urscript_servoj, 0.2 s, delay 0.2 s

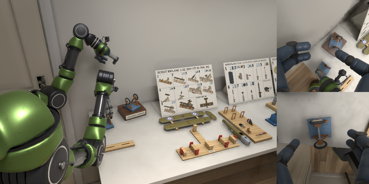R joints -22 42 91 20 -97 152, 646 42 120, 4 -3 -100, -53 -85 0, 100, tips 0 -59 145, 12 59 147, -12 58 147. L joints -6 64 85 37 -106 108, 773 89 348, 57 0 -82, 0 -100 0, 45, tips 0 32 129, 12 -31 131, -12 -31 130. Torso joints 449. Base. Camera -68 -562 728, 77 43 -47, 49 -87 2
servoj([-0.3863, 0.7363, 1.5882, 0.3532, -1.6957, 2.6524]) # right
rq_move(52) # right
set_thumb([0.000, -0.059, 0.145]) # right
set_index([0.012, 0.059, 0.147]) # right
set_middle([-0.012, 0.058, 0.147]) # right
servoj([-0.1116, 1.1160, 1.4830, 0.6545, -1.8459, 1.8923]) # left
rq_move(163) # left
set_thumb([0.000, 0.032, 0.129]) # left
set_index([0.012, -0.031, 0.131]) # left
set_middle([-0.012, -0.031, 0.130]) # left
set_torso([0.449])
set_base([0.000, 0.000, 0.0000])

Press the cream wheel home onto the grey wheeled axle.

servoj([-0.4543, 0.6813, 1.7658, 0.2134, -1.7448, 2.6201]) # right
rq_move(51) # right
set_index([0.012, 0.058, 0.147]) # right
servoj([-0.1116, 1.1165, 1.4802, 0.6541, -1.8441, 1.8910]) # left
rq_move(164) # left
set_thumb([0.000, 0.031, 0.129]) # left
set_index([0.012, -0.030, 0.130]) # left
set_base([0.000, 0.000, -0.0002])
